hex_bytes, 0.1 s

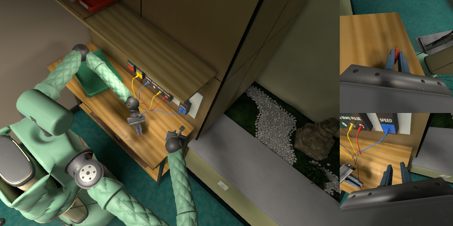R 173 1275 637, 20 68 71, 96 0 -27, 22. L -64 1437 702, 26 65 -72, -94 0 -34, 11. Base. Camera 1501, 8 85 52, 100 -10 0

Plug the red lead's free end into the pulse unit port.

8017FB7FA800800800CD48E180F7458467FD7C8FFF800800800
